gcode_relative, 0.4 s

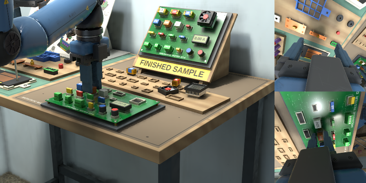R 401 -174 862, 0 0 -100, -100 9 0, 23. L 532 174 957, 9 -1 -100, 14 -99 2, 94. Base. Camera -413 -874 1217, 78 53 -33, 56 -83 -2

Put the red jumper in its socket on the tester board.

T1 G91 G1 X3.1 Y2.0 Z16.4 A0.0 B0.0 C1.8 S18.6
